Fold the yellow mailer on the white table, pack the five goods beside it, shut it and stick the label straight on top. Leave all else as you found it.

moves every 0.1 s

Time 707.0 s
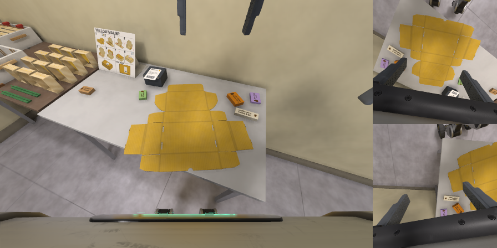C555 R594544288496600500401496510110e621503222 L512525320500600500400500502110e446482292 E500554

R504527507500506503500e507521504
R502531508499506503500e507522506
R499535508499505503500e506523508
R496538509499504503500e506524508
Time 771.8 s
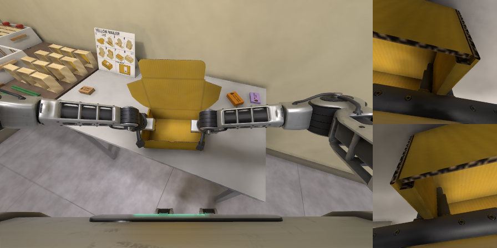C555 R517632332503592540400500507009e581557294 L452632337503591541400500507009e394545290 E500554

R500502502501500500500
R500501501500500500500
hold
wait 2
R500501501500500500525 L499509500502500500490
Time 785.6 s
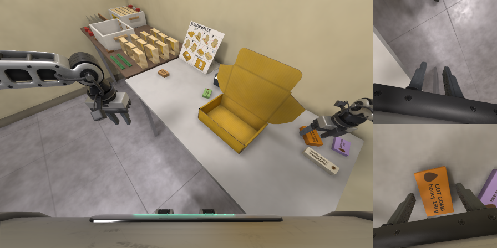C555 R648633322502599513598500481084e620544257 L438598321500600500400500502034e383521280 E500554

R500507500
R500503500
hold
hold
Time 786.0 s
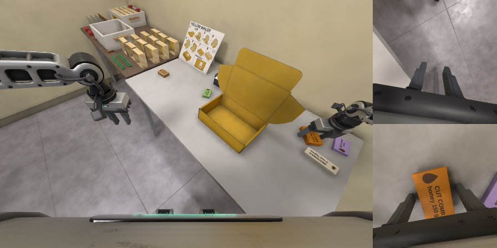C555 R648635322502599513598500481084e619545258 L438598321500600500400500502034e383521280 E500554

hold
R500499500500500500465
hold
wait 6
R500498500
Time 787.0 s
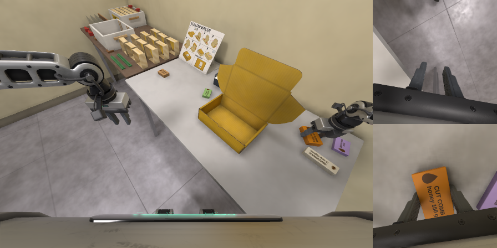C555 R648635322502599513598500481057e619545258 L438598321500600500400500502034e383521280 E500554

R500495500
R496484497500499500500
R487470492500497500500
R477463485500494500500
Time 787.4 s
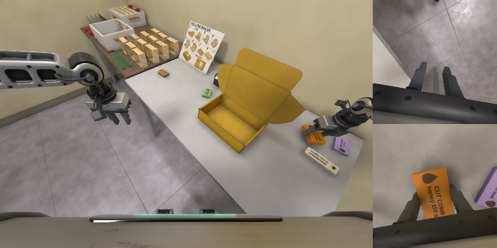C555 R645628321502599513599500483057e622540253 L438598321500600500400500502034e383521280 E500554

R468465480500490500500
R463470477500488500500
R461473476500488501500
R459475476500488501500
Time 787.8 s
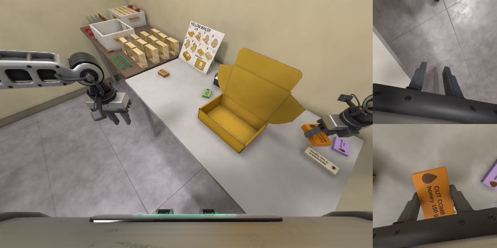C555 R630614311501599514600499500057e626531237 L438598321500600500400500502034e383521280 E500554

R457477478500487501500
R456479479499487501500
R454481481499488500500
R452485486500488500500
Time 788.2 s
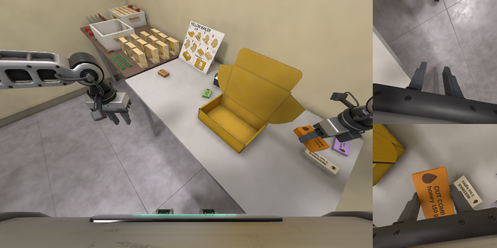C555 R613605304498599514599500516057e626527228 L438598321500600500400500502034e383521280 E500554

R450490492500487501500
R449496501499487501500
R451500513499488500500
R455504523500488500500
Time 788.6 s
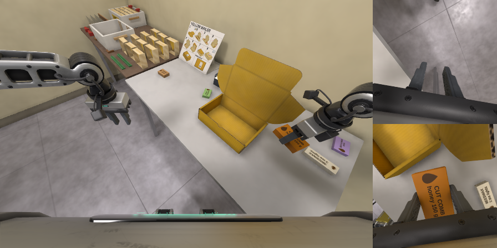C555 R588602304495599513593500537057e626530236 L438598321500600500400500502034e383521280 E500554

R458506531500488501500e491516549
R462508536500488501500
R465509538501488500500
R467511537501489500500
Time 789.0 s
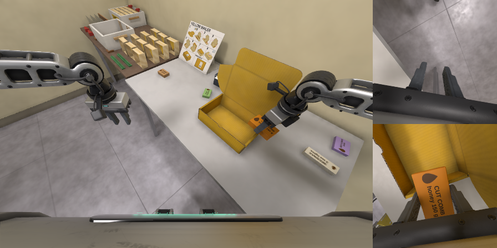C555 R573605317493599511586500552057e621537258 L438598321500600500400500502034e383521280 E500554

R469513537500490500500
R476511529500492500500
R489505513
hold
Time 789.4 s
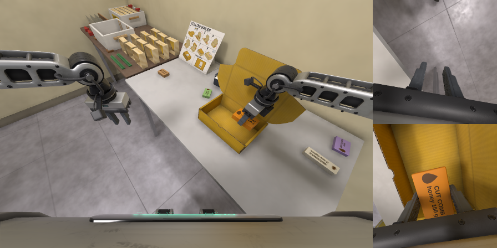C555 R561610331492599510578500563057e613542272 L438598321500600500400500502034e383521280 E500554

R501499499
hold
R500509501
R501526500
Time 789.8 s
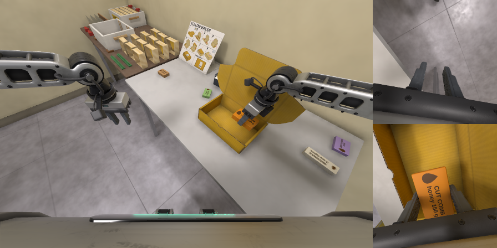C555 R562611331491599511578500562057e613542272 L438598321500600500400500502034e383521280 E500554

R501538499
R501540500
R501533500
R500523500
